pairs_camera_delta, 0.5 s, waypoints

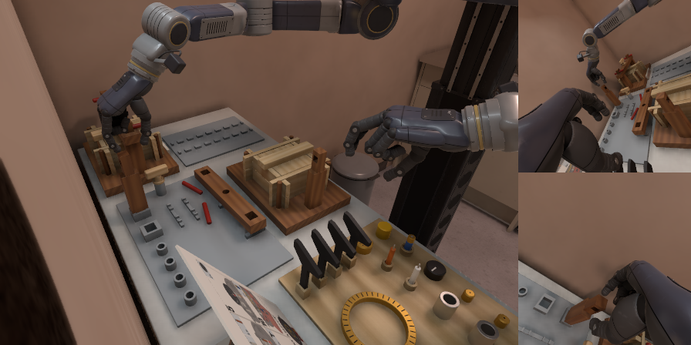R -263 -60 657, -2 82 58, -83 31 -46, 23, tips 15 20 124, 15 73 126, 7 44 74, -10 40 66, -21 39 60. L 182 -20 522, -42 60 68, 81 59 -2, 58, tips 15 -10 125, 23 -83 126, 6 -83 126, -10 -40 66, -21 -39 60. Base. Camera 549, 0 -81 -59

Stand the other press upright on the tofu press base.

R: position x=-19 y=+4 z=+0 rotation rx=+0.0 ry=-0.3 rz=+0.4 thumb thumb_x=+0 thumb_y=+0 thumb_z=+0 index index_x=+0 index_y=+0 index_z=+0 middle middle_x=+0 middle_y=+0 middle_z=+0 ring ring_x=+0 ring_y=+0 ring_z=+0 little little_x=+0 little_y=+0 little_z=+0 | L: position x=+0 y=+0 z=+0 rotation rx=+0.1 ry=+0.0 rz=+0.0 grip=+1 thumb thumb_x=+0 thumb_y=+0 thumb_z=+0 index index_x=+0 index_y=-1 index_z=+0 middle middle_x=+0 middle_y=+0 middle_z=+0 ring ring_x=+0 ring_y=+0 ring_z=+0 little little_x=+0 little_y=+0 little_z=+0 | base forward=+0 left=+0 turn_left=+0.0
